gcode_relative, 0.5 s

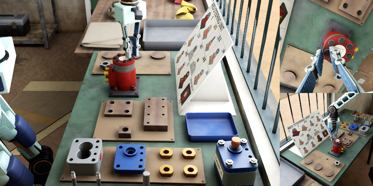R 517 57 968, 0 1 -100, -91 -41 -1, 19. Base. Camera 314 -1095 1527, 16 83 -53, 98 -21 -2

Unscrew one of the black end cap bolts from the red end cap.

G91 G1 X-0.8 Y0.0 Z-0.8 A0.0 B0.1 C-11.7 S8.1
